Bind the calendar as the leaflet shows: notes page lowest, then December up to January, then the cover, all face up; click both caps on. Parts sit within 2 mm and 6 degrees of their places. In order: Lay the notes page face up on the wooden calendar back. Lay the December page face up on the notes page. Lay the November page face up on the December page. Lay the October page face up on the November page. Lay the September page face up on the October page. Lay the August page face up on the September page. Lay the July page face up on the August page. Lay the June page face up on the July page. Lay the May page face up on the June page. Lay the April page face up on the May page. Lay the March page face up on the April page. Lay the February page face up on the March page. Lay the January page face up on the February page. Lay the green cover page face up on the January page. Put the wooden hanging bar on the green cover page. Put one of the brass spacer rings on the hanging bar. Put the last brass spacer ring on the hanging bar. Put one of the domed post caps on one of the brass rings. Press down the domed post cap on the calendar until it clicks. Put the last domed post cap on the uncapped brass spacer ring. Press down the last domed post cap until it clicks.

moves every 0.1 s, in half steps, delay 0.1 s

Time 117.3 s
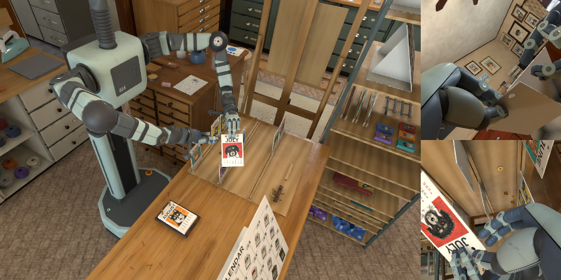C545 R513693444599500512492577564014t512526604i520553605m506553605r492534555e425625392 L529695448509564424492577564000t513469604i521461605m506458605r491463547e511635540

hold
hold
hold
R496500499
R495502497 L496500499
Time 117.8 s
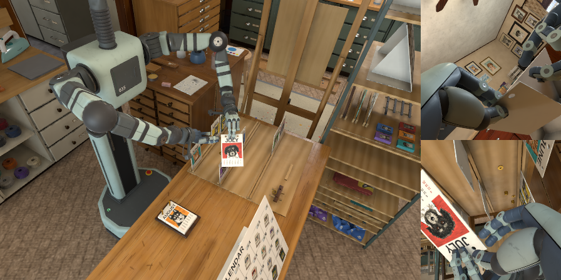C545 R513693444599500512492577564014t512526604i520553605m506553605r492534555e426625392 L529695448509564424492577564000t513469604i521461605m506458605r491463547e511635540

hold
L496498499
hold
hold
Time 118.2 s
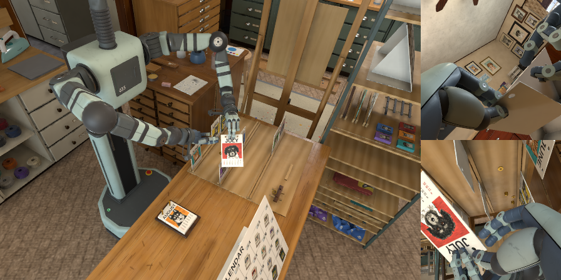C545 R513694443599500512492577564014t512526604i520553605m506553605r492534555e425625392 L529695447509564424492577564000t513469604i521461605m506458605r491463547e511635539

R502504507503506495500
R507510514509514490500
R512512518511518488500
R515510514509516490500
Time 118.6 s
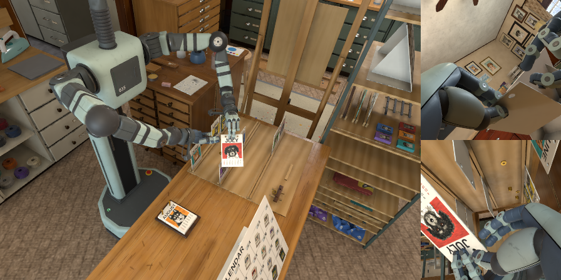C545 R514695445600495506500574567014t512526604i520553605m506553605r492534555e427629392 L529695447509564424492577564000t513469604i521461605m506458605r491463547e511635539

R518504509504510493500 Lt505482493
R518498503
R512496501501500498500
hold
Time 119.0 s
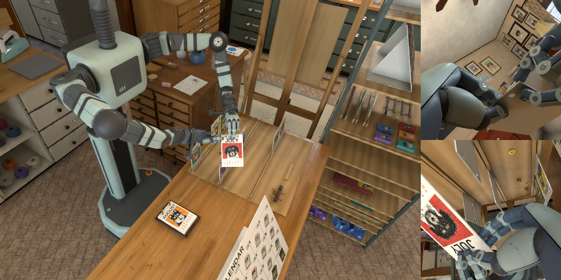C545 R519696446600491500507572569014t512526604i520553605m506553605r492534555e430634394 L529695448509564424492577564000t513469604i521460605m506458605r491463547e511635539

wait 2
Rt500502500i500498500m500497500
Rt500504500i500497500m500495500
Ri500497500
Rt500503500i500497500m500495500
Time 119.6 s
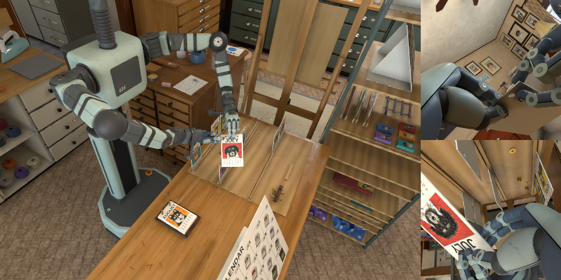C545 R519696446600491500507572569010t512528604i520552605m506550605r492534555e430634394 L529695448509564424492577564000t513469604i521460605m506458605r491463547e511635539

Rt500503500i500497500m500495500
Rt500503500i500496500m500497500
Rt500503501m500501500
Rt500503500i500496500
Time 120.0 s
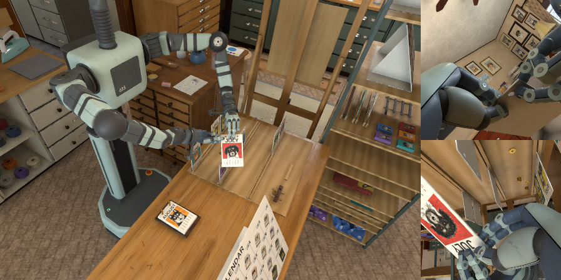C545 R519696446600491500507572569002t513532604i520548605m506545606r492534555e430634394 L529695447509564424492577563000t514468604i521460605m506458605r491463547e511635539

Rt500505500i500496500
Rt500502499i499500500m500498499
Rt501509497i498497499m499495498r500500499
Rt502515493i498494497m499491496r500500497
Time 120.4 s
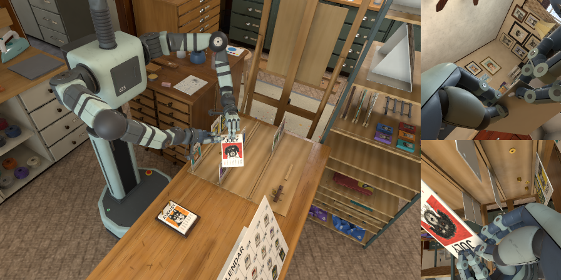C545 R519696446600491500507572569000t513534605i521546606m506547605r492534555e430634394 L529695448509564424492577564000t514468604i521460605m506458605r491463547e511635539

Rt502519491i498491495m499490495
Rt502518492i498491496
Rr500500498
Rr500500498
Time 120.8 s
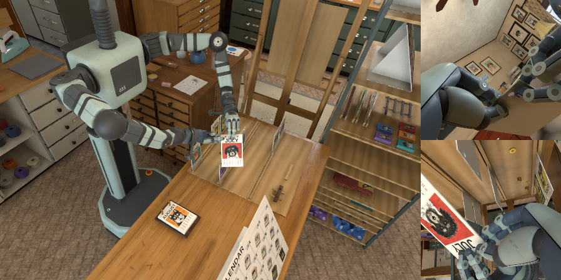C545 R519696446600491500507572569000t513536604i519546605m506545605r492534552e430634394 L529695447509564424492577564000t514468604i521460605m506458605r491463547e511635539

Rr500500498
hold
Rr500500498
hold
Rr500498500
hold
Rr500498501
Rr500498501
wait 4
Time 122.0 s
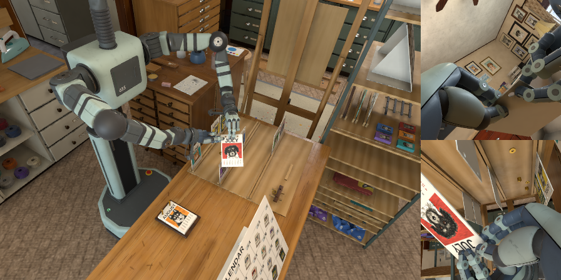C545 R519696446600491500507572569000t513536604i519545605m506545605r492530551e430634394 L529695448509564424492577564000t514468604i521460605m506458605r491463547e511635539

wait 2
R495500497 L495500497t502491497i498504498m499504498
R491502494 L491502494t499500500i500499500m500501500
R490504491 L489502493t500501500m500499500
R490504491 L489504493
R490504491 L492504492t501500500i500498501m500499500
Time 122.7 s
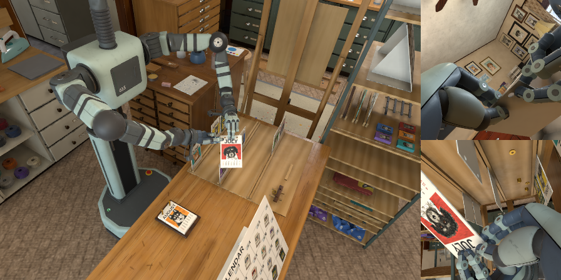C545 R518696445600491500507572569000t513536604i519545605m506545605r492530551e429635394 L528696447509564424492577564000t513471605i521460605m506457606r491463547e511636539

R490506489 L491502496t501500500m500498500
R488510482 L490492506502498501500t501504500i501494501m500495500
R484516475498498499500 L489484518t500508500i499487500m500491500r500501504
R470526457490488497500 L484484523505492505500t499510500i498481498m500488500r500503505
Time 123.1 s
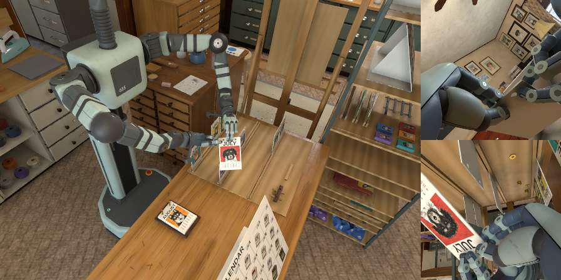C545 R517698443600491500507572569000t513536604i519546605m506545605r492530551e428636392 L527696446510564424491576564003t514472605i521457606m506455605r491463547e511635538

R456534441483480495500e469506475 L476488523510486511500t499511500i499484499m500488500r500502505
R446536430479474494500e467504475 L471492517511484513500t499509500m500490500r500501505
R443534431479472492500 L468498512512484516500t500505500e495478519
R444536430477472492500 L468502510512482516500t500501500i500499500r500500503e496480515
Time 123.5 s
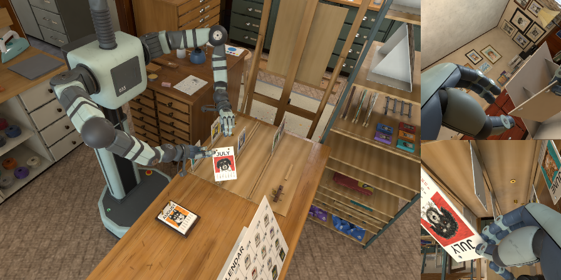C545 R509705432599489513500579561000t513536604i519546605m506545605r492530551e422637387 L523694451511569429481572567031t513484605i520439605m506441605r492466553e510629543

R447538434477474494500 L470502511513482514500t500499500e495480505
R449534435477474494500 L472500511511482513500t500498500e496476501
R447534432479472494500 L470500511512482516500e494476498
R447534432479472494500 L470502511512482516500e495472495
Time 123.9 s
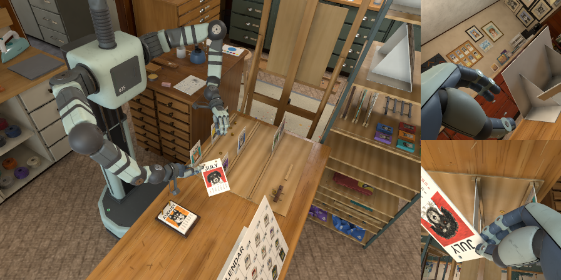C545 R498713418593488535494588546000t513536604i519546605m506545605r492530551e415638383 L517694453512576437465563569034t513484605i520438605m506438605r492466555e509625546

R447536434477472494500 L470502511512482516500
R447536434477474494500 L470502511512480516500
R449534435477474494500 L470504511512480516500
R447534432477472494500 L470510513511482515500
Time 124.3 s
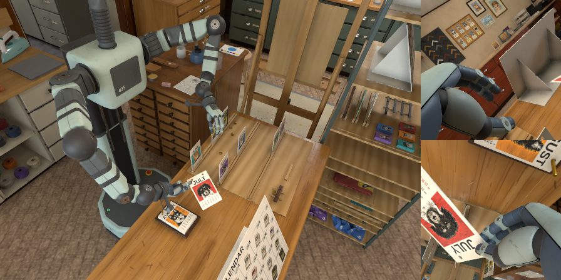C545 R486721404584492554490595530000t513536604i519546605m506545605r492530551e411642381 L511695455511583446448551568033t513484605i520438605m506438605r491466555e508619544

R449532435479474494500 L470518513511482513500
R449534435479474494500 L467526514513482514500
R451534435477474494500 L465532514512482516500
R449534435477474494500 L465534514512482516500
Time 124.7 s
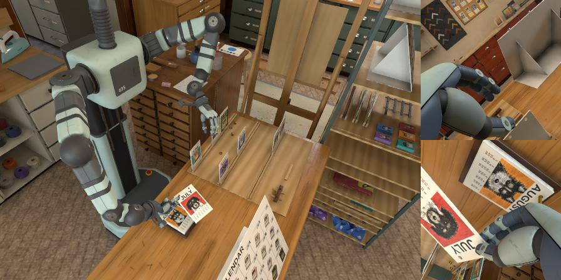C545 R475728390571499571490599511000t513536604i519546605m506545605r492530551e407649379 L504699458508589455434539564033t513484605i520438605m506438605r491466555e506614538

R450532437477472494500 L465536514512482516500
R453536442479474494500 L467534516512482516500
R458540448481478495500 L467536516512482516500
R471538468488488497500 L469534517512480516500
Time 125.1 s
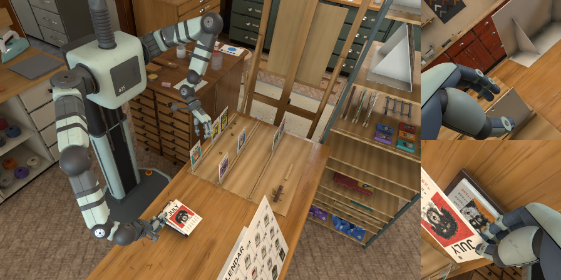C545 R465737376555510583494600493000t513536604i519546605m506545605r492530551e403661380 L497707461503593463422525558033t513484605i520438605m506438605r491466555e503610523

R488530491494496498500 L469536517512480516500
R499516504 L476542514510484511500
L483548510506488508500
L492542508
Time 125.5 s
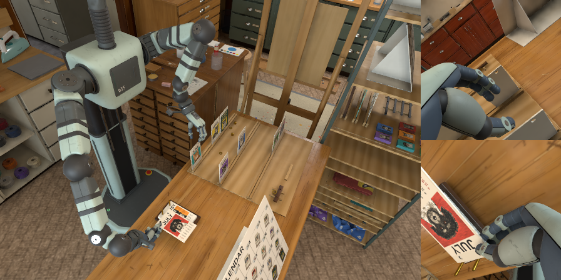C545 R461744372551513585496599487000t513536604i519546605m506545605r492530551e401671384 L490715463498596471414513549033t513484605i520438605m506438605r491466555e496610503

R501496504500500500500 L498530506
R499496504 L499516504502500501500
hold
hold
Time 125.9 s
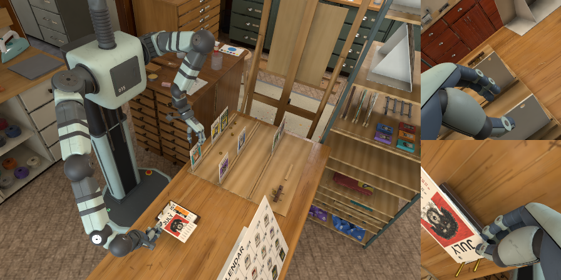C545 R461744372551513585496599487000t513536604i519546605m506545605r492530551e401672384 L490722464497596473412510547033t513484605i520438605m506438605r491466555e496617498

hold
L499500504
L499500504
R500496506
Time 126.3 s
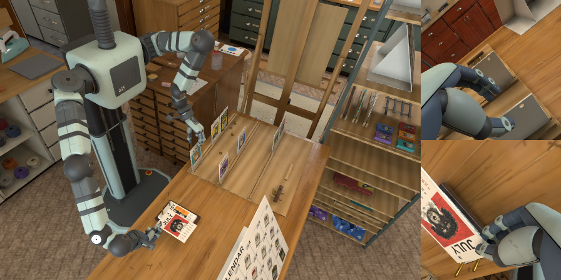C545 R461744372551513585496599487000t513536604i519546605m506545605r492530551e401672384 L490722464496596473412510547033t513484605i520438605m506438605r491466555e496617498

R502494509
R500494508
hold
hold
